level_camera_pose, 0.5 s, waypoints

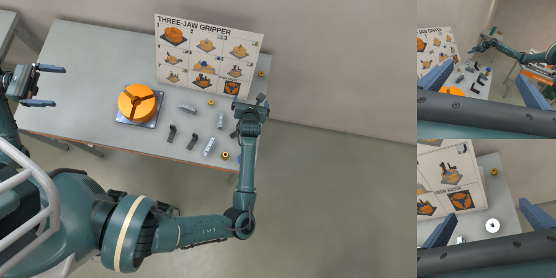R 160 937 406, 15 65 75, 98 0 -19, 110. L -475 717 362, 100 7 -5, -5 -11 -99, 110. Base. Camera 1079, -1 97 26, 100 1 0
R540734352515565575598500481110 L381679341600507495495489401110 B500500500

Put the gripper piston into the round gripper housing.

R540739352515565574598500480070
